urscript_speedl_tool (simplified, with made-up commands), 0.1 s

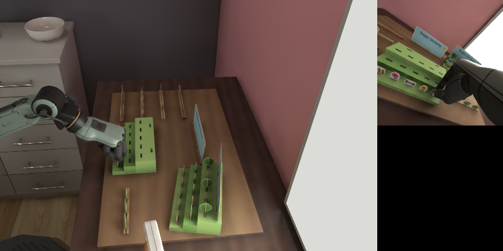R -198 733 749, 13 99 2, 99 -13 -5, 0, tips 20 49 148, 22 64 151, 8 54 76, -14 52 68. Base. Camera 797, 2 63 78, 100 -3 0

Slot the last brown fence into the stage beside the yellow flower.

speedl(in_tool([-0.001, 0.003, 0.012, 0.00, 0.00, 0.00]), a=5)
rq_move(255)
set_thumb([0.000, 0.000, 0.000])
set_index([0.000, 0.000, 0.000])
set_middle([0.000, 0.000, 0.000])
set_ring([0.000, 0.000, 0.000])
set_base([0.000, 0.000, 0.00])
